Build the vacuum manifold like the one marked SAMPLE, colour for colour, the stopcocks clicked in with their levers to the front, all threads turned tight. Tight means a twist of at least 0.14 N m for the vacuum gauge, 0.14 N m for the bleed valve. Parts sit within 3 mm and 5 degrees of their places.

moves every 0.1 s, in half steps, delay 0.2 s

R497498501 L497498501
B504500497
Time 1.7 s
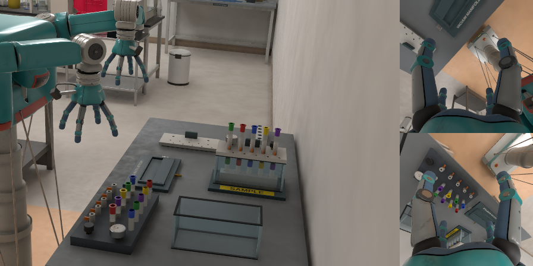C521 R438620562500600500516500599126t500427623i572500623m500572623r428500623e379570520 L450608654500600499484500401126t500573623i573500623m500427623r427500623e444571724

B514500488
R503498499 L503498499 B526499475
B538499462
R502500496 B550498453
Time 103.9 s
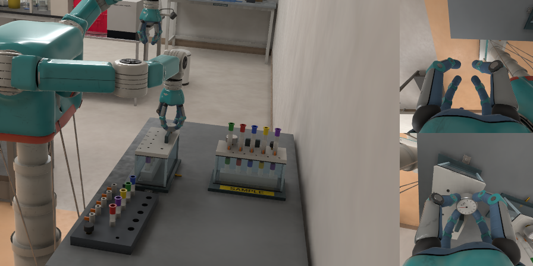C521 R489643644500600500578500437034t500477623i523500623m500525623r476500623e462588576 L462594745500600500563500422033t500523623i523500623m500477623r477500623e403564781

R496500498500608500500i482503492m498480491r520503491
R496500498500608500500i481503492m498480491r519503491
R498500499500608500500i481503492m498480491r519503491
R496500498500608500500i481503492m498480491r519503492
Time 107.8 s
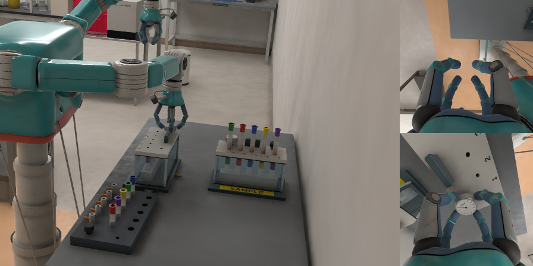C521 R489643644499600500485500599043t500472623i528500623m500529623r472500623e462588576 L462594745500600500563500423033t500523623i523500623m500477623r477500623e403564781

R498498499500394500500t500499500r499500500
R498496499500394500500m500501500
R497496501500394500500
R500496500500394500500
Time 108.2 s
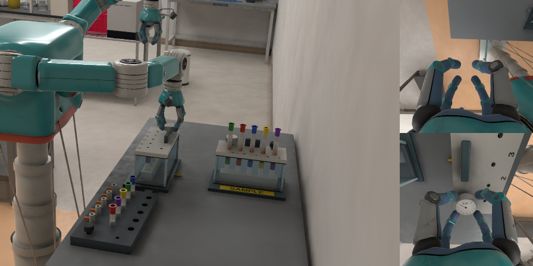C521 R489644644499600500428500570046t500470623i530500623m500530623r471500623e462588576 L462594745500600500563500422033t500523623i523500623m500477623r477500623e403564781

R500498500500394500500
R498498499500394500500
R497498501500392500500
R498498499500394500500
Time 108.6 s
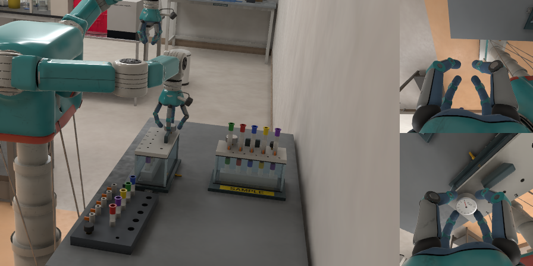C521 R489643644500600500400500499047t500470623i530500623m500530623r470500623e462588576 L462594745500600500563500422033t500523623i523500623m500477623r477500623e403564781

R498498499500394500500
R498498499500394500500
R500496500500392500500
R500496500500392500500
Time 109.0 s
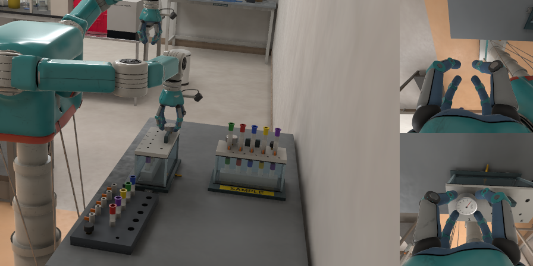C521 R489644644500600500430500429047t500470623i530500623m500531623r470500623e462588576 L462594745500600500563500422033t500523623i523500623m500477623r477500623e403564781

R498496499500394500500
R497498501500394500500
R497498501500394500500
R498498499500394500500
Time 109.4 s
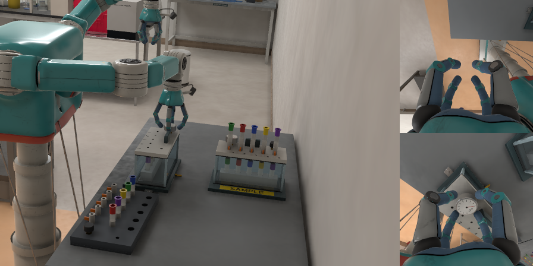C521 R489643644500600500501500400047t500470623i530500623m500531623r470500623e462587576 L462594745500600500563500422033t500523623i523500623m500477623r477500623e403564781

R498498499500394500500
R500498500500394500500
R499498502500392500500
R497496501500392500500
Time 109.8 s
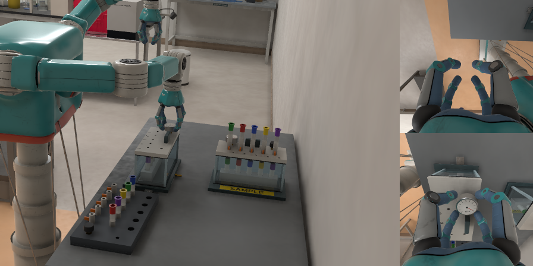C521 R489644644500600501571500430047t500470623i530500623m500531623r470500623e462587576 L462594745500600500563500422033t500523623i523500623m500477623r477500623e403564781

R498496499500394500500
R498496499498394499500
R500498500498394499500
R499498502499392502500
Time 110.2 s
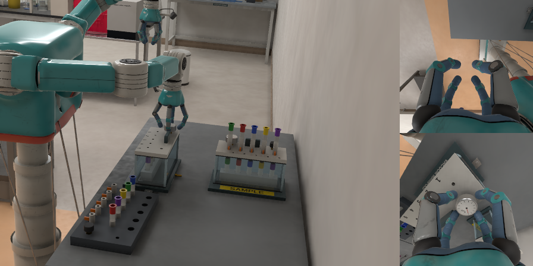C521 R489643644500600501600500501047t500470623i530500623m500531623r470500623e462588576 L462594745500600500563500422033t500523623i523500623m500477623r477500623e403564781

R498498499499394502500
R498498499500422500500
R498498499500462500500
hold
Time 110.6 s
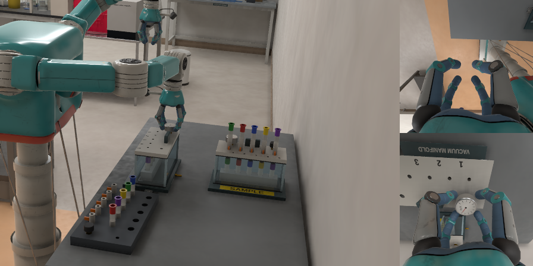C521 R489644644499600500570500571047t500470623i530500623m500531623r470500623e462588576 L462594745500600500563500422033t500523623i523500623m500477623r477500623e403564781

hold
Ri499500500r501500500
R498496499500502500500t500505500i495500500m500496500r505500500
R498496499500506500500
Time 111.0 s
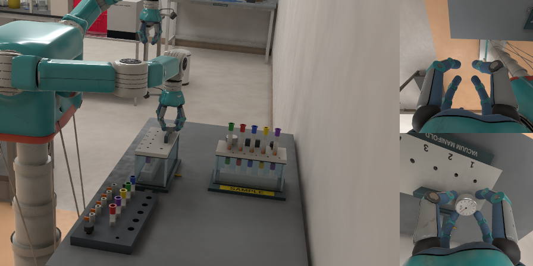C521 R489644644499600500557500582047t500470623i530500623m500531623r470500623e462588576 L462594745500600500563500422033t500523623i523500623m500477623r477500623e403564781

R500496500500510500500i495500500m500496500r505500500
R499498502501514498500t500505500i495500500m500496500r505500500
R497498501501522498500t500505500i495500500m500496500r499500500
R497500501500536500500t500499500i499500500m500496500r499500500
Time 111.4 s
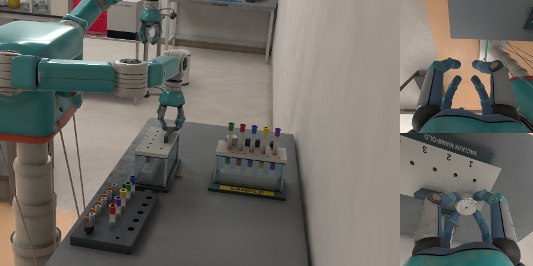C521 R489643644499600500562500579039t500474623i526500623m500527623r474500623e462587576 L462594745500600500563500422033t500523623i523500623m500477623r477500623e403564781

R498500499500564500500t500503499i495500498m500497499r506500498
R498500499500590500500t500508497i488500495m500490496r514500495e501508503
R499498497500602500500t500512495i485500493m500486494r518500493
R498498499500604500500t500510496i485500494
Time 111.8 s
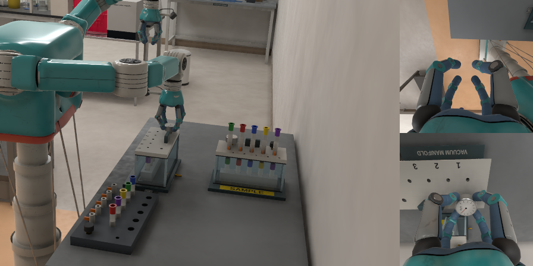C521 R489644644500600500586500552037t500475623i524500623m500526623r474500623e462587576 L462594745500600500563500422033t500523623i523500623m500477623r477500623e403564781

R498498499500604500500
R498496499500606500500t500511496i484500494m500484494r518500493
R498496499501606498500t500509497i486500495m500486495r516500494
R498498499501606498500t500509496i486500494
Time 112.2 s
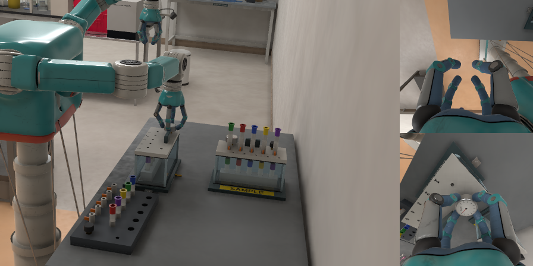C521 R489644644499600500598501478035t500477623i523500623m500525623r475500623e462588576 L462594745500600500563500422033t500523623i523500623m500477623r477500623e403563781

R498498499500604500500
R498498499500604500500
R498498499500606500500t500511496i484500493m499484494r518500493
R497498501501606498500t500512495i482500492m499482493r520500492
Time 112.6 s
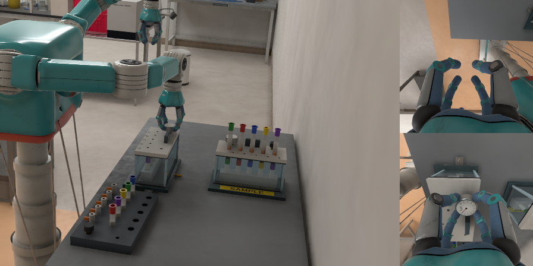C521 R489644644500600500554500416035t500477623i523500623m500525623r475500623e462588576 L462594745500600500563500423033t500523623i523500623m500477623r477500623e403563781

R497498501501604498500t500513494i480500491m499480491r521500490
R496498500500604500500m499480491
R497498501500606500500m499481491r521500491
R497496501500606500500m499481491
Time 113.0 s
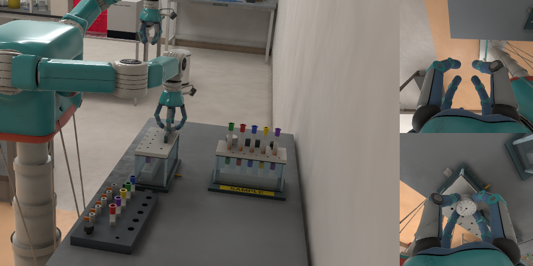C521 R489644644501600500481500402034t500477623i523500623m500525623r476500623e462588576 L462594745500600500563500423033t500523623i523500623m500477623r477500623e403563781

R496496500501604498500
R497498501501604498500
R497498503501604498500
R497496503500606500500
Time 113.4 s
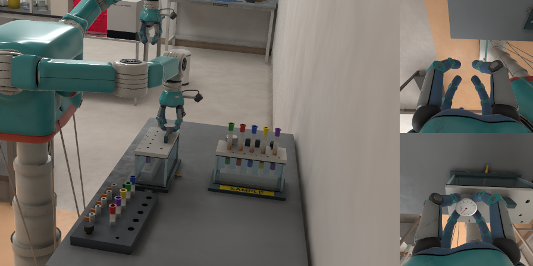C521 R489644644500600500418500443034t500477623i523500623m500524622r476500623e462588576 L462594745500600500563500422033t500523623i523500623m500477623r477500623e403563781

R497498501500606500500
R497498501500604500500
R497496501501604498500
R497498501501606498500e501508503
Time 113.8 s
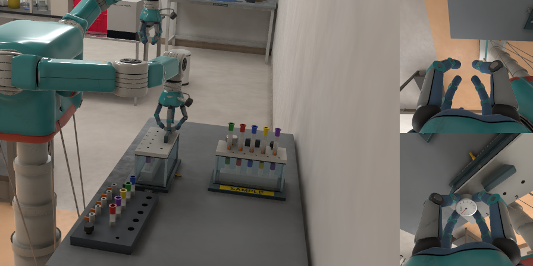C521 R489644644500600499401500517034t500477623i523500623m500524622r476500623e462587576 L462594745500600500563500422033t500523623i523500623m500477623r477500623e403563781

R497498501500606500500
R498496499500604500500
R498498499500604500500m499481492
R500498500501598498500m499481492
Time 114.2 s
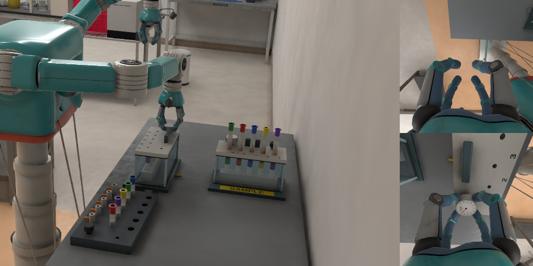C521 R489644644500600499441500581034t500477623i523500623m500524622r475500623e462588576 L462594745500600500563500422033t500523623i523500623m500477623r477500623e403564781

R500498500500564500500m499481492
R500496500500524500500m499481492
Rm499481492
Rt500509497i486500495m498487495r515500494
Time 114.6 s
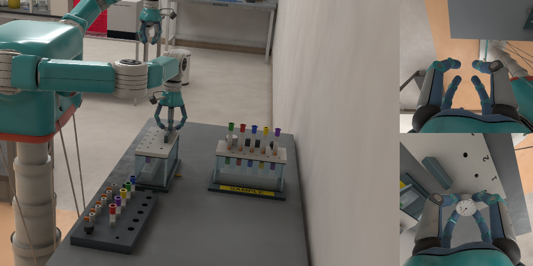C521 R489644644499600500494500600034t500477623i523500623m500524622r475500623e462588576 L462594745500600500563500422033t500523623i523500623m500477623r477500623e403563781

R498498499m498487495
Rt500505499i493500498m499493498r508500498
R498498499500498500500t500500499i499500500m500499500r501500500
Rt500499500i501500500m500501500r499500500
R498498499500496500500t500497500i502500500m500502500r498500500
R498498499500490500500t500497500i504500500m500503500r497500500
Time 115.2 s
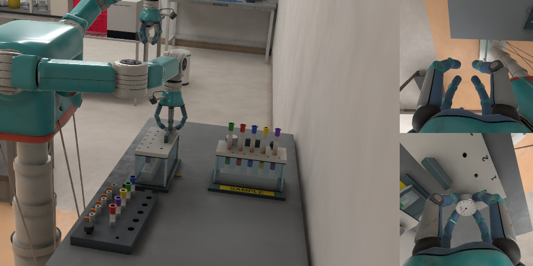C521 R489644644500600500493500600036t500476623i524500623m500525623r474500624e462588576 L462594745500600500563500422033t500523623i523500623m500477623r477500623e403563781

R498496499500484500500t500497500m500503500r497500500
R499494502500462500500
R499494502500428500500t500498500i503500500
R497496501500402500500
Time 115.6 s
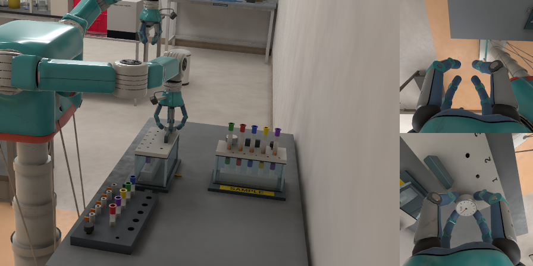C521 R489644644499600500486500599042t500472623i527500624m500528623r471500624e462588576 L462594745500600500563500422033t500523623i523500623m500477623r477500623e403564781

R498498499500394500500
R498498499500392500500t500499500
R498496499498394499500m500501500
R498496499498394499500
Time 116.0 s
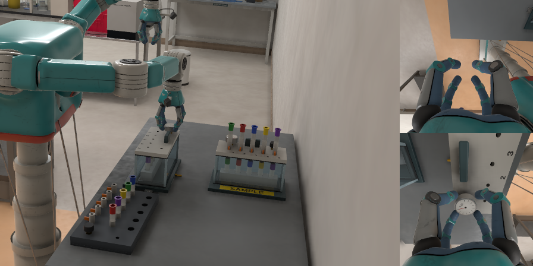C521 R489644644500600500430500572045t500471623i530500624m500529623r470500624e462588576 L462594745500600500563500422033t500523623i523500623m500477623r477500623e403563781

R500498500500394500500
R500498500500394500500
R498498499500394500500
R497498501500392500500
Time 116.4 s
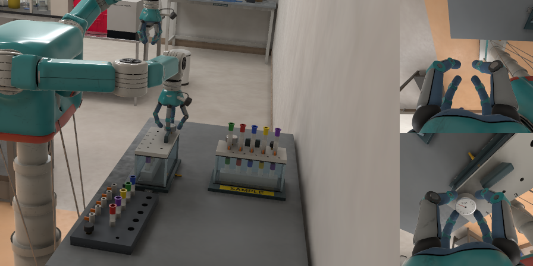C521 R489644644500600500400500502047t500470623i530500624m500530623r470500624e462587576 L462594745500600500563500422033t500523623i523500623m500477623r477500623e403563781

R497498501499392502500
R498498499500392500500
R498496499500394500500
R498496499500394500500
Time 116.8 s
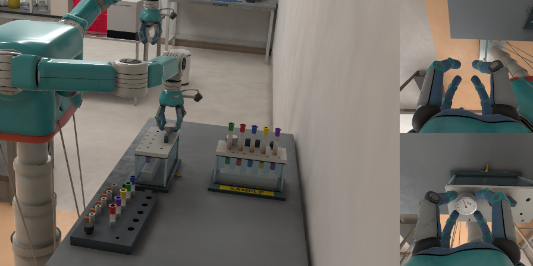C521 R489644644500600500428500430047t500470623i530500624m500530623r470500624e462587576 L462594745500600500563500422033t500523623i523500623m500477623r477500623e403563781

R500496500500394500500
R500498500500394500500
R500498500500394500500
R497498501500392500500
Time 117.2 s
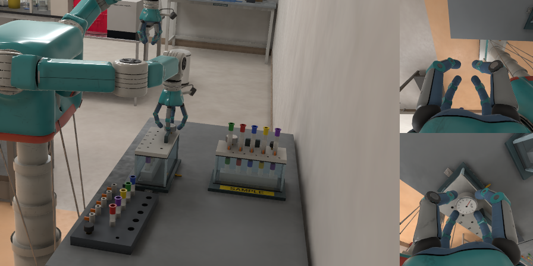C521 R489644644500600500499500400047t500470623i530500624m500530623r470500624e462587576 L462594745500600500563500422033t500523623i523500623m500477623r477500623e403563781

R497498501500394500500
R498498499500394500500e501506498
R498498499498392499500
R500496500498392499500
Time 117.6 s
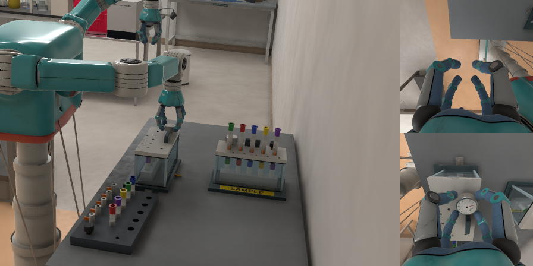C521 R489644644500600501569501428047t500470623i530500624m500530623r470500624e462587576 L462594745500600500563500422033t500523623i523500623m500477623r477500623e403563781

R499494502500394500500
R497498501499394502500
R498498499499394502500
R498498499500392500500
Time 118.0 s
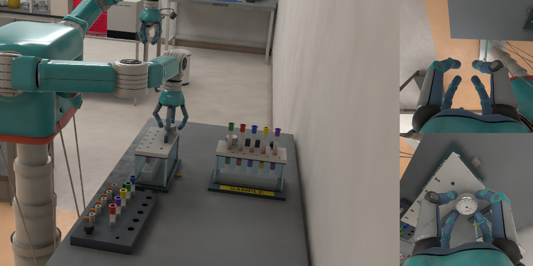C521 R489644644500600500600500498047t500470623i530500624m500530623r470500624e462588576 L462594745500600500563500423033t500523623i523500623m500477623r477500623e404565781

R498496499500394500500
R498498499500416500500
R500498500500458500500
hold
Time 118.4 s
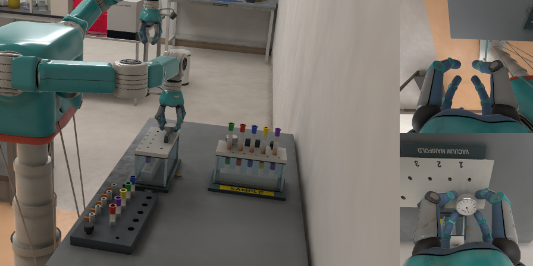C521 R489644644499600500572500570047t500470623i530500624m500530623r470500624e462588576 L462594745500600500563500422033t500523623i523500623m500477623r477500623e404565781

R497496501
hold
Rt500505500i494500499m500495500r506500499
R498498499500504500500
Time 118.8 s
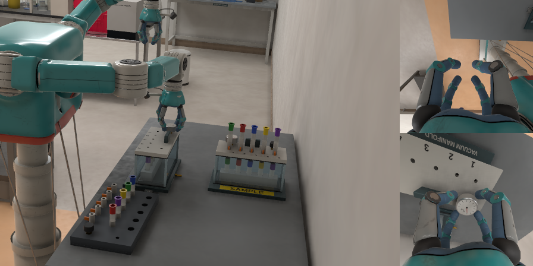C521 R489644644499600500558500582047t500470623i530500624m500530623r470500624e462588576 L462594745500600500563500422033t500523623i523500623m500477623r477500623e404565781

R498498499500508500500t500505500i494500500m500495500r506500500
R498498499500510500500t500505500i495500500m500495500r501500500
R498498499500518500500t500505500i499500500m500499500
R498500499500528500500t500502499i496500498m500496498r505500498
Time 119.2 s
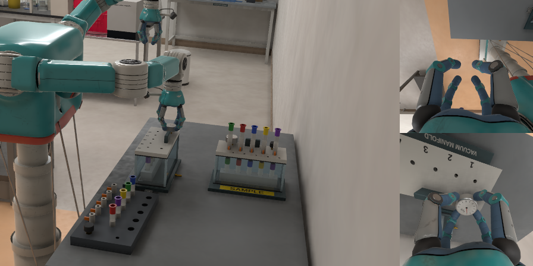C521 R489644644499600500560500580039t500475623i525500623m500527623r474500623e462588576 L462594745500600500563500423033t500523623i523500623m500477623r477500623e404565781

R500500500500550500500t500507497i489500495m500488495r514500495
R500500500500578500500t500509495i485500493m500483493r517500493
R500498500501598498500t500509496i485500494m500484494r515500494
R498498499501604498500r515500494
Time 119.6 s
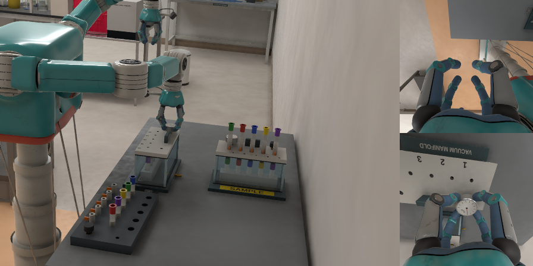C521 R489644644499600500576500564036t500477623i524500623m500526623r475500623e462588576 L462594745500600500563500423033t500523623i523500623m500477623r477500623e404565781

R498498499500604500500
R498498499500606500500m500484494r516500494e499506497
R498498499500606500500
R498498499500604500500
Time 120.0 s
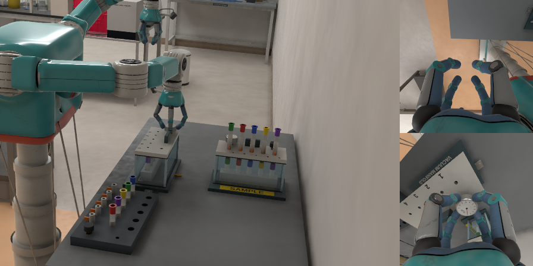C521 R489644644500600501600500497035t500477622i523500622m500526623r475500623e462588576 L462594745500600500563500423033t500523623i523500623m500477623r477500623e404565781

R498498499500604500500
R498498499500604500500t500510496i483501493m500482493r518501493
R498498499501606498500t500512495i481501492m500480492r520501492
R498498499501606498500i480501491m500479491r520501491
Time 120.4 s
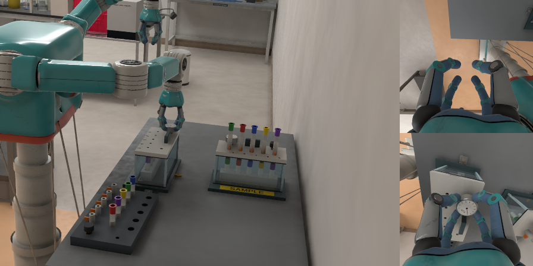C521 R489644644500600500569500428035t500477622i523500622m500526623r476500623e462588576 L462594745500600500563500422033t500523623i523500623m500477623r477500623e403564781

R496498498500606500500i481501491r520501491
R496498498500606500500i481501492r520501491
R498498499500604500500
R497498501501604498500
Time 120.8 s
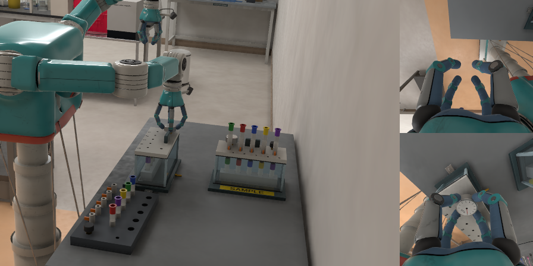C521 R489644644500600500499500400035t500477623i523500622m500525623r476500623e462588576 L462594745500600500563500423033t500523623i523500623m500477623r477500623e403564781

R496498500501604498500
R496498500500604500500
R497498501500606500500
R497498503500606500500
